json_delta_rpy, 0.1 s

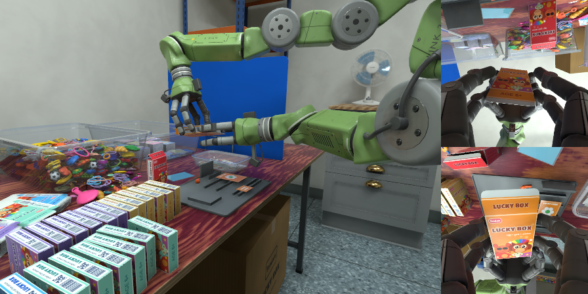R 562 18 164, -37 13 -92, 5 -99 -16, 58, tips 18 -37 147, 18 37 146, -18 36 147, -18 -38 147. L 503 19 150, 98 4 -19, -1 99 14, 52, tips 19 34 147, 18 -34 147, -18 -37 147, -18 35 147. Base. Camera 98 622 269, 52 -83 -20, -85 -53 1

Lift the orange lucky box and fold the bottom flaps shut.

{"right": {"grip": 0.34}, "left": {"grip": 0.50, "thumb": {"thumb_x": 0.0, "thumb_y": 5.0, "thumb_z": 0.0}, "index": {"index_x": 0.0, "index_y": -5.0, "index_z": 0.0}, "middle": {"middle_x": 0.0, "middle_y": -5.0, "middle_z": 1.0}, "ring": {"ring_x": 0.0, "ring_y": 5.9, "ring_z": 1.1}}}
